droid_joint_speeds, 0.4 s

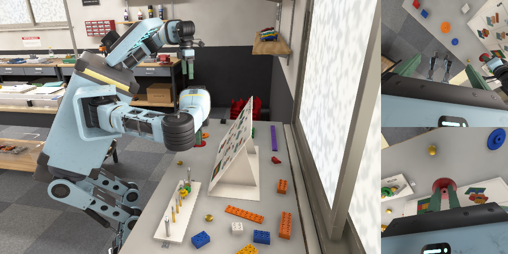R joints 120 54 -85 123 91 -93 100, 437 -232 123, 1 0 -100, 54 84 1, 18. L joints 154 15 -90 84 -60 101 -108, 472 35 356, 0 0 -100, 0 -100 0, 110. Torso joints 343. Base. Camera 145 -1200 638, 23 88 -41, 96 -28 -5

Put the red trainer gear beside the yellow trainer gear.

[-0.06, 0.88, 0.14, 0.42, 0.07, -0.02, -1.41, 0.92, 0.00, 0.00, 0.00, 0.00, 0.00, 0.00, 0.00, 0.00, 0.000, 0.000, 0.000, 0.000]
